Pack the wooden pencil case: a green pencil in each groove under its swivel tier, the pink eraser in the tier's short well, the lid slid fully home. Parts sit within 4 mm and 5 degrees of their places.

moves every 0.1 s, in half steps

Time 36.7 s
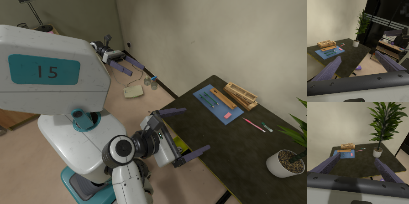C552 R534611310578544544543514411128e507608215 L480630403585522452464457417128e371669427

hold
R509504511500496500500 L501506506502498502500
R523508530498488500500 L504516518504496504500
R537514553498480498500 L507526530508496505500
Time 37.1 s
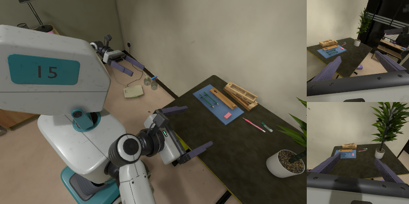C552 R537612313577544547546513412128e511608216 L480631405585524454466458416128e370669427

R548520568496474498500 L507532538511494509500
R553526576496470498500 L508534544513492509500
R551530576496466498500 L508538545515492509500
R548534572498466496500 L508538545515490509500
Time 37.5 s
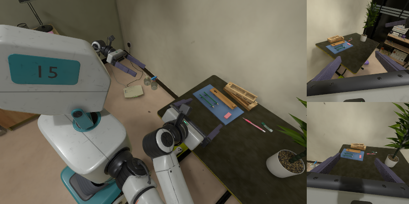C552 R549618331563545563567510426128e527616222 L482640415586535462474466410128e370668428

R544536567498466496500 L508538544513490511500
R537538561496464496500 L508538544513492511500
R533540557496464496500e584642587 L508536545513492509500
R528542550496464498500e562638589 L510536545513490509500
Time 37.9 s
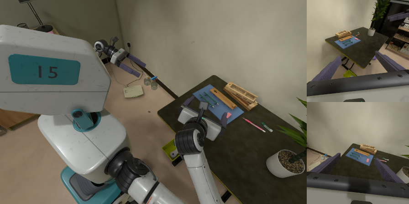C552 R557627344544546577585506447128e545640236 L483648425585544472482473405128e370666428

R524546542496466498500e528614566 L508538545513490509500
R519546535496466496500 L506536546513492509500
R515546531496466496500 L506536544515492509500
R510548527496466498500 L508536544515492509500
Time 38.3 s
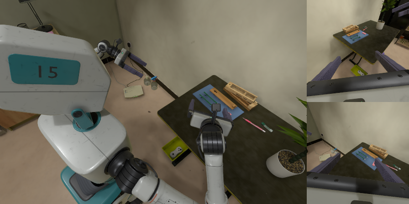C552 R561637352524548584596504471128e548661247 L485656435583552482490482402128e370665429

R506548524496466498500 L508536545513492509500
R504548518496464496500 L506536546513490511500
R501550514496464496500 L506536546513490511500
R499552510494466499500 L506534546513492509500
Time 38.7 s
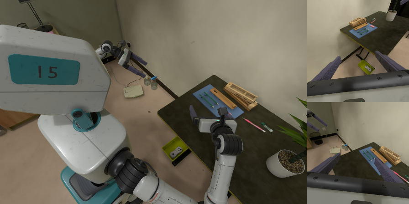C552 R561648355501551586600502498128e546671251 L486664445580560493497491400128e372665430

R499552508494466499500 L506536546513492509500
R496552504496464496500 L505532540513492507500
R494552502496464496500 L505524530510494505500
R492554501494466497500 L504516518506496503500
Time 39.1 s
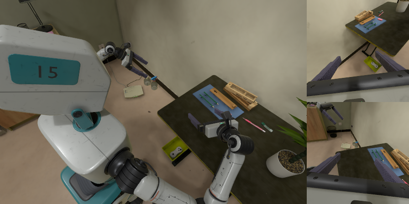C552 R560659356479554581597500524128e546674254 L488670453577564501502499400128e374665430

R492552501494466499500 L501506508
R494548499496470498500
R496538498498476498500 L500500500
R496524498498484498500 L500500500
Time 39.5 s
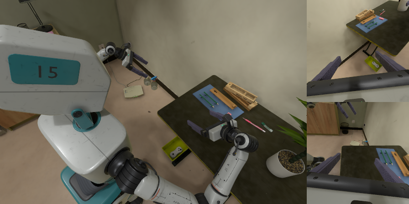C552 R559669356463557574590500544128e547676258 L488671453577564502503500400128e374665430

R498510498
hold
hold
hold
B500500502
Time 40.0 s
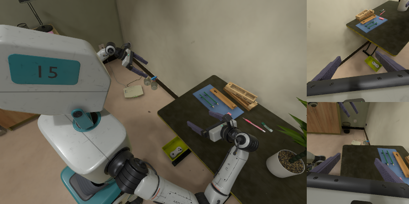C552 R559669356463557573589500545128e547676259 L488671453577564502503500400128e374665430

B501500507
B503500514
B505500521
R500500502 B506500527
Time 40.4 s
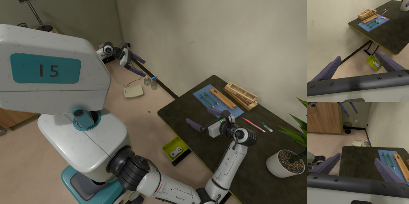C552 R558669362460557572587500549128e549676264 L483671456577564505507500400128e370665429

L498500500 B507500534
R500500502 B509500541
B510501547
B511501552
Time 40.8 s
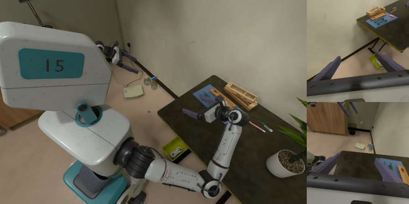C552 R553669380452557566581500559128e556676283 L467671465576564514519500402128e358665424

R498500500 L498500500500498502500 B512501557
B513500562
L500500500500500500500 B514501567
B515501571
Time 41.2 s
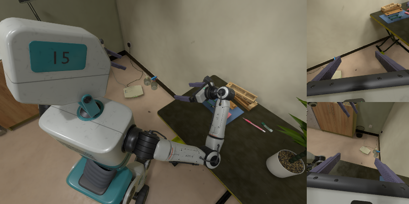C552 R542670403442557558570500571128e562676312 L444671473572564527535500406128e341665414

R498500502 B515501574
B516501577
L500500500 B517501580
B517501582
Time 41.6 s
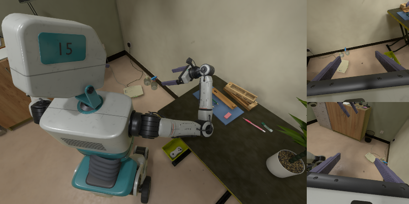C552 R522670433430557543552500585128e562676349 L410671478564564542555500417128e323665397

B517502583
B517502583
L498500500 B518501584
R500500500500500500500 B518501583
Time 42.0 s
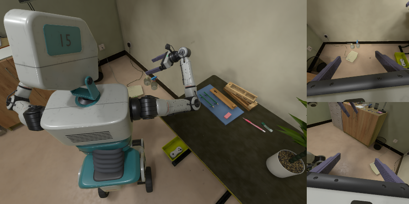C552 R487670462421557521526500597128e552676388 L367671474549564559577500436128e309665374

B517501582
B517502581
B516501579
B516501576
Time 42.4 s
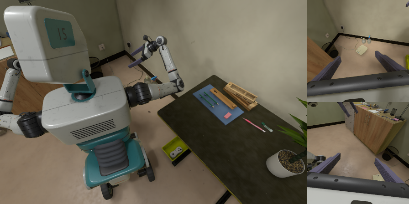C552 R456670477418557503504500600128e533676423 L337671462535564568589500454128e301665349

L502500500 B515501573
B515501569
B514501565
R502500500 B512501560
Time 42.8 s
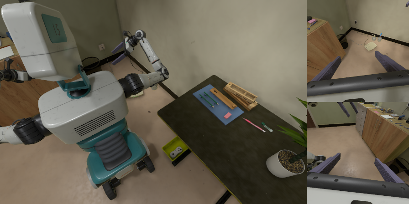C552 R419670485420557483480500598128e510676448 L307671442518564575597500476128e299665327

B511501555
B510500550
L500500502 B509500544
B508500538
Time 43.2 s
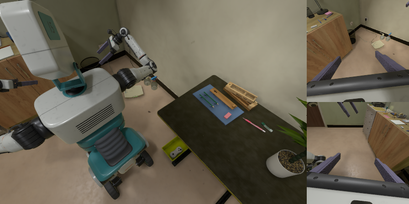C552 R395670485423557471465500594128e490676463 L290671426506564576600500492128e301665310

R502498500 B507500531
L500500502 B505500525
L502500502 B504500518
R502500502 L502500502 B502500511
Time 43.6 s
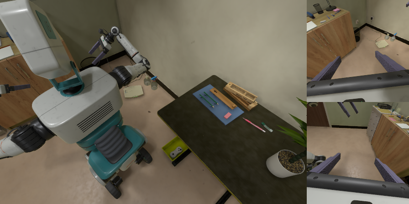C552 R383669484426557465458500591128e480676469 L283671417500564577600500500128e302665303

hold
R502500500 B501500498
B502500493
B504500487
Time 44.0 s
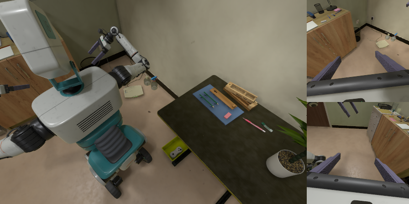C552 R383669485426557465458500591128e480676469 L283671418500564577600500500128e302665303

B505500482
B506500476
B507500471
R502500500 L500500502 B509500467
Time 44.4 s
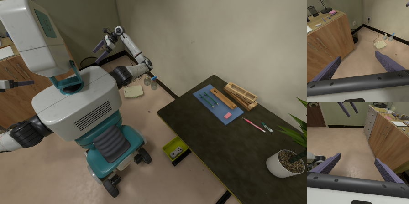C552 R389669488424557470463500593128e486676467 L286671427505564577600500494128e297665314

B510500462
L500500502500502500500 B512499457
B513499452
R500500502 B514499448
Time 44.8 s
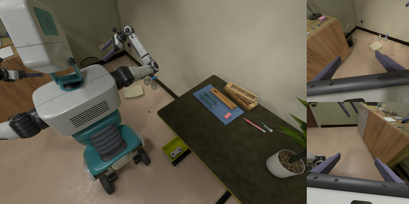C552 R405669496420557481477500597128e497676462 L294671450516564575598500479128e290665335

B514500444
L502500500 B515499440
B517499436
R502502500 B518499433
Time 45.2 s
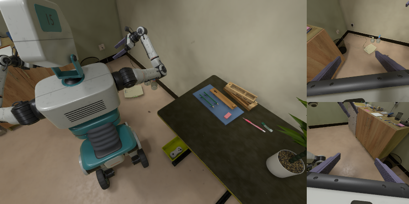C552 R427669502418557496495500600128e511676452 L309671477529564571592500462128e284665364

B518499430
B519499427
B520499424
B521498421
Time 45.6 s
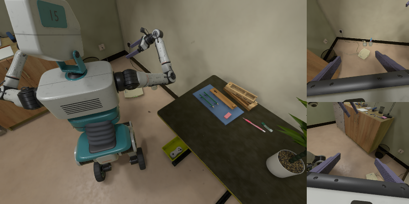C552 R455670504419557514517500599128e525676436 L334671505544564562582500442128e285665401

B521498419
R502500500 B521498418
B522498417
B522498415
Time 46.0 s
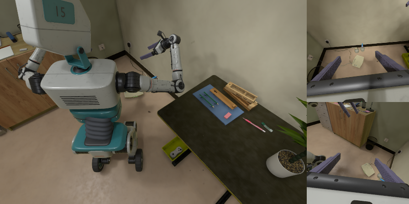C552 R485669498425557534541500591128e537676415 L369671530558564550565500424128e295665441

B522499414
R500500500 B522499414
L500500500 B522498415
B523498415
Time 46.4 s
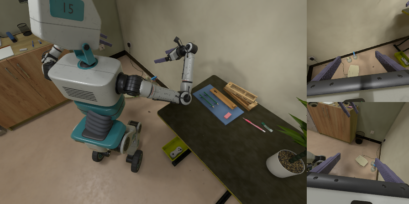C552 R515669485436557552563500577128e543676391 L411671546569564533543500410128e316665479

B522498415
B522498416
B522498417
B521499418
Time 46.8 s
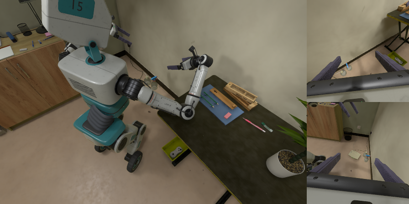C552 R540669465452557566581500559128e543676367 L455671550575564514518500402128e346665510

B520499420
B520499423
B520499426
B519499428
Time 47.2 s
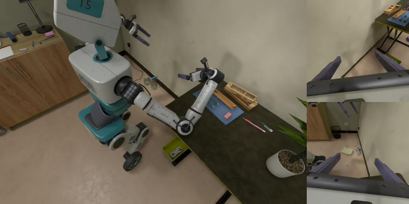C552 R557670441469557576592500538128e537676345 L495671544576564496494500400128e380665530

B518498431
B517498435
B516499438
B515500442
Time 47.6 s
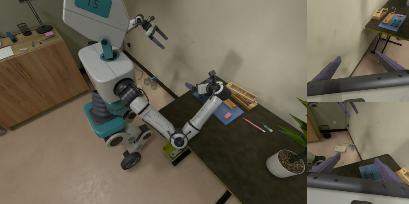C552 R567670420483557580598500521128e529676328 L523671533574564482477500403128e412665541

B514500446
R500500502 B513499450
L498498502 B512499455
B511500460
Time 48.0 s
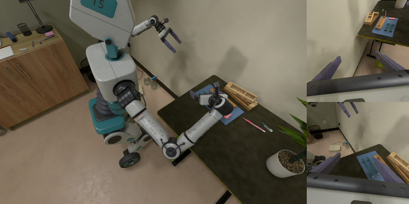C552 R572669401496557582600500505128e520676317 L547671519571564470461500408128e437665545

L498500502 B509500464
B508500469
R500500500 B507500474
R500500502 B506500479
